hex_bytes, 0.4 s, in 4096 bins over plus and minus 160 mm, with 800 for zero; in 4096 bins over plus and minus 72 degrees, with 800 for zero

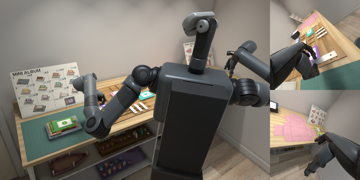R 653 509 1123, 0 100 0, 22 0 98, 96, tips 17 -13 122, 29 106 123, 6 107 125, -18 107 121. L -187 751 999, 0 100 0, -72 0 -69, 6, tips 17 -30 108, 25 -60 109, 6 -45 63, -14 -43 56. Base. Camera 847, 4 52 85, 100 -7 0

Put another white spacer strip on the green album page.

800800800800800800000800800800800800800800800800800800800697C7F7F580B7F1810FFF800800800800800800800800800800800800800800800
